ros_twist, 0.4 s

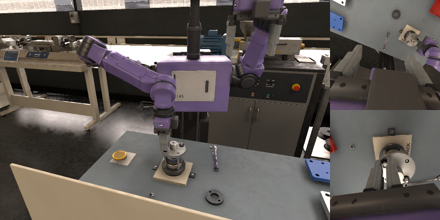R 437 -113 133, 0 -1 -100, -99 14 0, 12. L 490 120 465, 0 0 -100, 0 -100 0, 94. Base. Camera 1064 -57 557, -91 -7 -41, -7 100 -2

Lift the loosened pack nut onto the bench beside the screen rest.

right_twist: {linear: {x: 0.000, y: 0.000, z: 0.001}, angular: {x: 0.01, y: 0.02, z: 2.17}}
right_gripper: {position: 0.000}
left_twist: {linear: {x: 0.000, y: 0.000, z: 0.000}, angular: {x: 0.00, y: 0.00, z: 0.00}}
left_gripper: {position: 0.094}
cmd_vel: {linear: {x: 0.000, y: 0.000}, angular: {z: 0.000}}
